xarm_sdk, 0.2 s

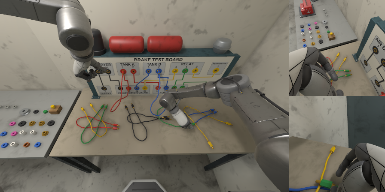R 504 -308 37, 15 -63 -76, -97 -23 0, 11, tips 16 31 122, 18 70 124, 7 47 80, -11 44 71. L 554 201 401, 44 -35 -83, 0 -92 39, 10, tips 17 -32 123, 18 -70 124, 7 -47 80, -11 -43 71. Base. Head -1 47. Camera 136 0 704, 68 -1 -73, -1 -100 0
right.set_servo_cartesian([504.1, -308.2, 37.2, -179.8, -40.3, -76.7])
right.set_gripper_position(93)
right.move_thumb(16.5, 31.0, 122.1)
right.move_index(18.1, 70.1, 123.5)
right.move_middle(7.1, 47.0, 80.0)
right.move_ring(-10.6, 43.6, 71.3)
left.set_servo_cartesian([553.7, 201.2, 401.3, 154.7, -23.7, 10.9])
left.set_gripper_position(85)
left.move_thumb(16.6, -31.9, 122.6)
left.move_index(17.9, -69.7, 123.8)
left.move_middle(7.1, -47.1, 79.5)
left.move_ring(-11.0, -43.2, 71.1)
base.move(0.0, 0.0, 0.0)
head.move(-0.6, 47.1)

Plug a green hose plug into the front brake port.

right.set_servo_cartesian([506.0, -315.9, 34.4, -179.9, -40.3, -76.6])
right.move_thumb(16.8, 30.9, 122.1)
right.move_index(18.2, 69.9, 123.6)
right.move_middle(7.0, 47.1, 80.2)
right.move_ring(-10.5, 43.6, 71.4)
left.set_servo_cartesian([554.1, 201.1, 401.1, 154.8, -23.6, 10.9])
left.set_gripper_position(86)
left.move_thumb(16.6, -31.2, 122.6)
left.move_index(17.7, -69.3, 123.6)
left.move_middle(7.1, -47.2, 79.1)
left.move_ring(-10.7, -43.5, 71.3)
